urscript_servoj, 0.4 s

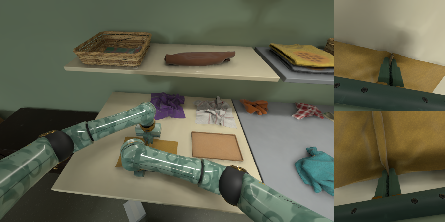R joints 46 -9 -80 83 69 -119 123, 338 122 835, 18 0 -98, 1 -100 0, 3. L joints 56 24 -70 85 88 -106 -92, 473 124 834, 0 -1 -100, 0 -100 1, 3. Torso joints 371. Base. Head 6 46. Camera 134 8 1409, 69 7 -72, 10 -99 0
servoj([0.7968, -0.1628, -1.4002, 1.4471, 1.1995, -2.0792, 2.1403]) # right
rq_move(248) # right
servoj([0.9718, 0.4271, -1.2222, 1.4821, 1.5353, -1.8475, -1.6016]) # left
rq_move(249) # left
set_torso([0.371])
set_base([0.000, 0.000, 0.0000])
set_head([0.1007, 0.8000])

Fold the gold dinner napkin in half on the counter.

servoj([0.8002, -0.1642, -1.3930, 1.4568, 1.2168, -2.1010, 2.1525]) # right
rq_move(244) # right
servoj([0.9782, 0.4354, -1.2226, 1.4992, 1.5484, -1.8599, -1.5877]) # left
rq_move(248) # left
